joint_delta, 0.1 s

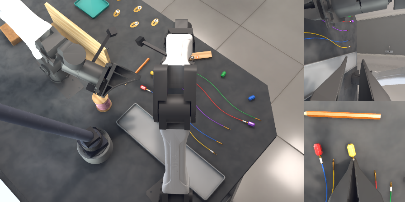R joints 46 32 90 55 79 111, 303 58 19, -10 16 -98, 90 44 -1, 2. L joints 80 -43 160 -3 109 -104, 204 30 158, 47 -79 -39, -15 -50 85, 26. Camera -44 -473 1073, 22 40 -89, 77 -64 -9

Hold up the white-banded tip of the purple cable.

R488475488539480477498
